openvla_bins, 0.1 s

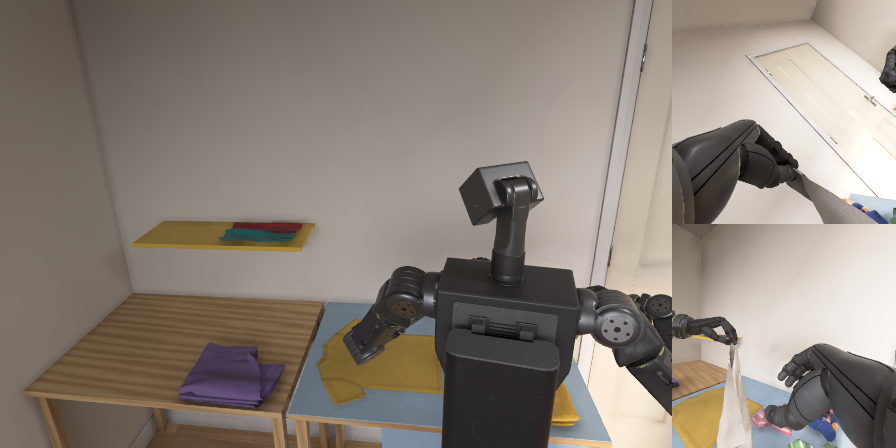R 679 230 1361, -72 50 48, -6 -74 67, 33, tips 13 16 104, 17 62 105, 3 62 105, -11 62 103, -23 64 92. L 469 159 1464, 58 42 70, -46 88 -15, 0, tips 12 -33 105, 20 -40 105, 4 -38 106, -10 -38 102, -23 -40 92. Base. Camera 1906, -5 -93 -36

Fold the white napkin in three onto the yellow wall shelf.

127 122 126 128 128 128 106 128 128 128 128 128 128 128 128 128 128 128 128 128 128 128 128 121 126 128 128 128 0 128 128 128 128 128 128 128 128 128 128 128 128 128 128 128 128 128 128
